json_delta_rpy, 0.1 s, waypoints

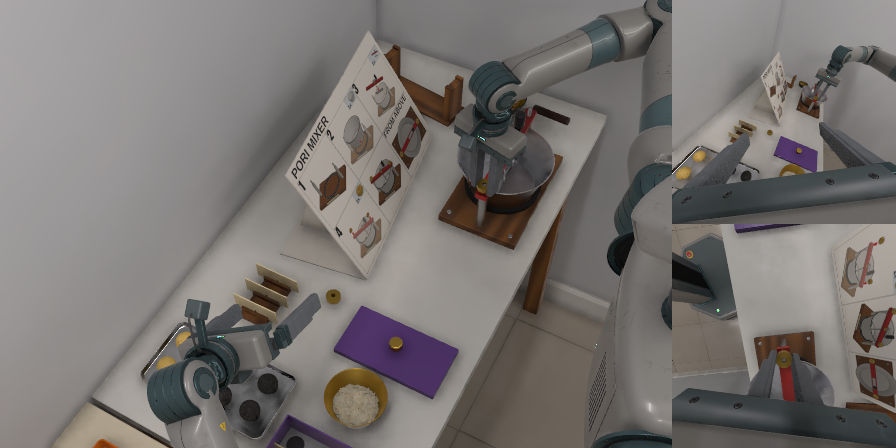R 343 -485 143, -1 -1 -100, 86 -51 -1, 27. L 610 -14 334, -14 -84 -52, -92 -9 39, 128. Base. Camera 287 627 1448, 19 -58 -79, -97 -24 -5

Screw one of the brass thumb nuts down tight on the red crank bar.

{"right": {"position": {"x": -0.2, "y": 0.7, "z": 0.8}, "rotation": {"roll": 0.1, "pitch": -0.1, "yaw": -0.7}, "grip": 0.00}, "left": {"position": {"x": -0.3, "y": 0.2, "z": -0.1}, "rotation": {"roll": -0.1, "pitch": -0.1, "yaw": 0.0}}, "base": {"forward": 0.1, "left": 0.3, "turn_left": 0.1}}
